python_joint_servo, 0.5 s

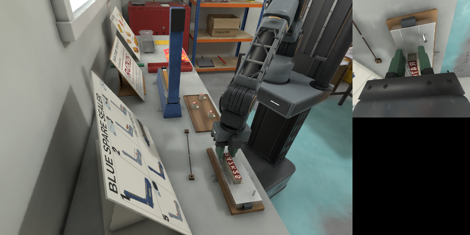R joints -24 51 80 0 49 -44, 557 222 58, 0 0 -100, -93 38 0, 30. Torso joints 483. Base. Camera 924 498 511, -43 -67 -61, -85 52 3
arm.servo_j([-0.420, 0.882, 1.398, 0.003, 0.858, -0.766])
arm.gripper.move(0.030)
torso.move(0.483)
base.move(0.000, 0.000, 0.000)

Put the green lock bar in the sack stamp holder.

arm.servo_j([-0.405, 0.818, 1.440, 0.003, 0.880, -0.767])
arm.gripper.move(0.050)
